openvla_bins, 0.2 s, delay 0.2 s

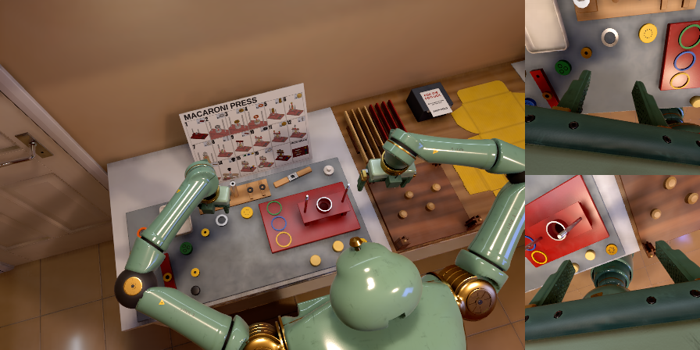R 335 27 1044, 5 44 90, 100 -9 -1, 110. L -141 102 1113, 6 44 90, 100 3 -8, 57. Base. Camera 1240, -5 -43 -90

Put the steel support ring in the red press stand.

159 125 146 129 133 139 255 127 136 161 129 139 147 132 128 128 128
